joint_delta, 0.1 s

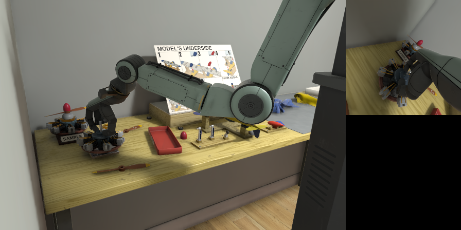R joints -56 12 94 -11 -69 17, 419 478 861, 1 2 -100, 77 64 2, 15, tips 23 33 129, 23 79 131, 8 54 76, -14 52 67. Torso joints 706. Camera -414 446 1196, 92 -23 -31, -24 -97 2

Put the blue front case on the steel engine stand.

R500500494500506501485t501511495i502489495m500500500r500499500
